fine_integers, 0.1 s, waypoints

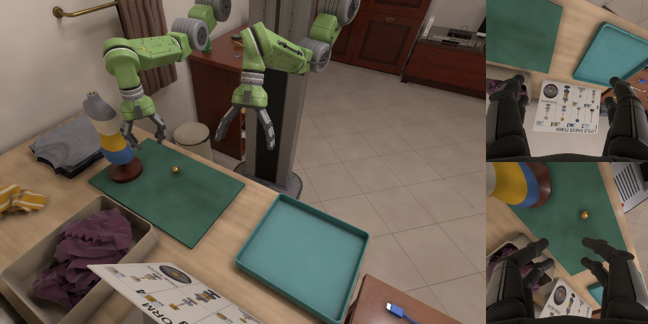R 556 -183 211, 5 5 -100, -78 63 0, 51, tips 18 -36 147, 18 31 147, -18 31 147, -18 -30 146. L 485 118 262, 46 9 -88, -17 99 1, 126, tips 18 74 147, 18 -74 147, -18 -74 147, -18 74 147. Base. Camera 1015 364 739, -65 -31 -69, -43 90 -1
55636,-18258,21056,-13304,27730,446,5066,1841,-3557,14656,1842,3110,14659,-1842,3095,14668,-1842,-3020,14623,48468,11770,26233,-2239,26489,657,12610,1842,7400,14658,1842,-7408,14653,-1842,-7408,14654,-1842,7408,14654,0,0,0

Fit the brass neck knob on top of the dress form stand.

52975,-17300,16056,-13437,27692,471,4388,1841,-3347,14656,1842,2702,14607,-1842,2637,14616,-1842,-2684,14620,48500,9354,26033,-1489,26071,392,12610,1842,7401,14657,1842,-7408,14653,-1842,-7408,14653,-1842,7408,14653,21,38,1
